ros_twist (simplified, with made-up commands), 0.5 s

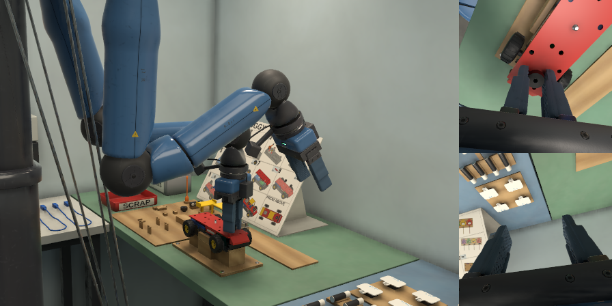R 438 -282 259, 50 -7 -87, 14 99 0, 68. L 386 -66 97, 0 0 -100, 91 42 0, 21. Base. Camera -414 -1189 595, 56 80 -23, 82 -57 2

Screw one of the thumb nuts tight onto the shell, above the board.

right_twist: {linear: {x: 0.000, y: 0.000, z: 0.000}, angular: {x: 0.00, y: 0.00, z: 0.00}}
right_gripper: {position: 0.068}
left_twist: {linear: {x: 0.000, y: -0.002, z: 0.000}, angular: {x: 0.00, y: 0.00, z: -2.21}}
left_gripper: {position: 0.000}
cmd_vel: {linear: {x: 0.000, y: 0.000}, angular: {z: 0.000}}
